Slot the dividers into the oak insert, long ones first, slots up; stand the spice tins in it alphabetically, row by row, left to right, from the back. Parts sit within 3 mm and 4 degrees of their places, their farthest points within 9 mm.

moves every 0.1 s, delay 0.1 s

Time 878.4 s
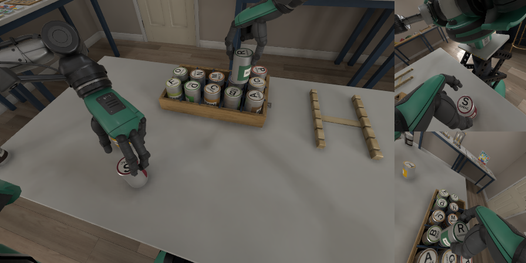C552 R529567367499600499425500566043t515515624i524574626m507573626r490543556l478542551e585530279 L457583298484596475415500553074t515498625i524409626m506409625r490460566l479461560e380537276 E517543

R510500547501518500500
R508500537501514499500
R505500525501510499500
R502500513501506499500
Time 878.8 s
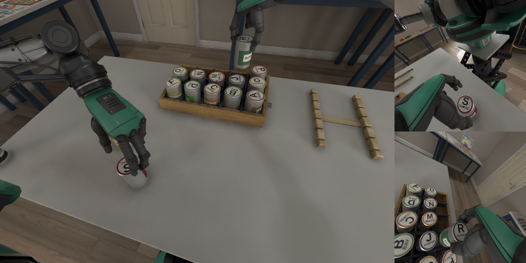C552 R532567383499600499441500580043t515515624i524574626m507574626r490543556l478542551e569529285 L457583298484596475415500553074t515498625i524409626m506409625r490460566l479461560e380537276 E517543

hold
hold
hold
R500509500 L500506499t500496500i500504500m500505500
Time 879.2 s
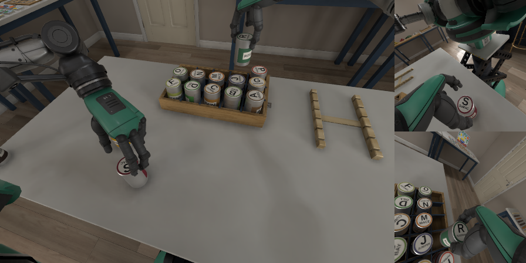C552 R532567384500600500442500582043t515515624i524574626m507574626r490543556l478542551e567529285 L457583298484596475415500553074t515498625i524409626m506409625r490460566l479461560e380537276 E517543

R499520501 L500513499
R499533501501500501500e508514500 L501519500t500496500i500504500m500505500
R500541501e508517499 L501521500t500496500i500504500m500505500
R501542501 L501519500t500496500i500505500m500505500
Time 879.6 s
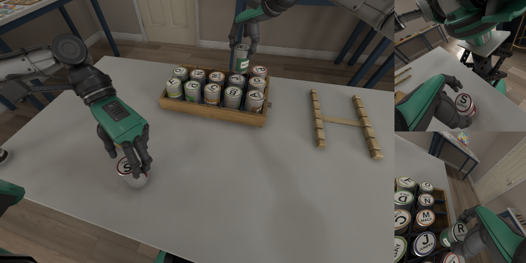C552 R532580385499600500442499582043t515515624i524574626m507574626r490543556l478542551e569534285 L457590298484596475415500553064t515493625i524414626m506415625r490460566l479461560e380538276 E517543

R499535500 L501514500t500496500m500505500
R499525499 L500508499t500496500i500505500m500505500
R500515499 Lt500496500i500505500m500505500
R500506500 Lt500496500i500505500m500505500
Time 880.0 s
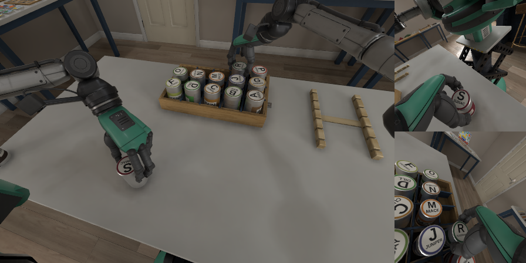C552 R532592385499600500442499582043t515515624i524574626m507574626r490543556l478542551e569540285 L458594298484596475415500553053t515489625i524420626m506422625r490460566l479461560e380539277 E517543

Lt500496500i500505500m500505500
Lt500496500i500505500m500505500
Lt500501500i500505500m500501500
Lt500501500i500506500
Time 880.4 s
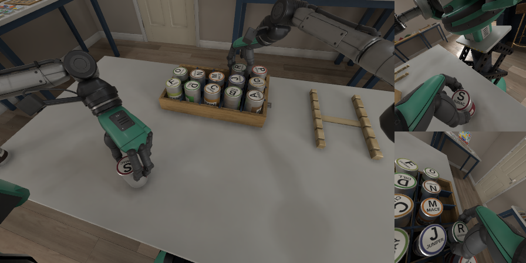C552 R532592385499600501442499582043t515515624i524573626m507573626r490543556l478542551e568540285 L458594298484596475415500553046t515487625i524426626m506425626r490460566l479461560e380539277 E517543

R500501499 Lt500496499i500501499m500502499
R500501498 Lt501488499i499502499m500505499r500500498l500500498
Lt501482498i499505499m500507498r500500497
Lt501484498i499507499m500507498l501500497
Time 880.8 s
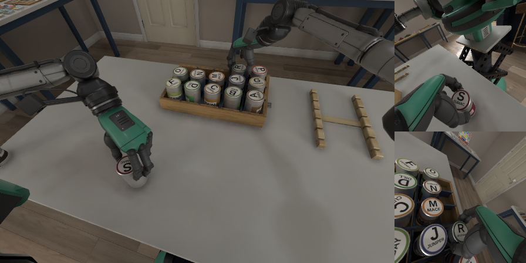C552 R532592385499600501442499582043t515516624i524573626m507574626r490543556l478542551e569540285 L458594298484596475415500553044t515485624i524426625m506426625r490460564l479461558e380539277 E517543

Li499508499m500509498r500500497
Lr500500497l501499498
Rt502511499i498494499m500494499 L500498500r500500497l500500498
R500502499t501504500i499498500m500498500 L500491501r500500497l500500498
Rt500499500i500501500m500501500 L501483502500499500500
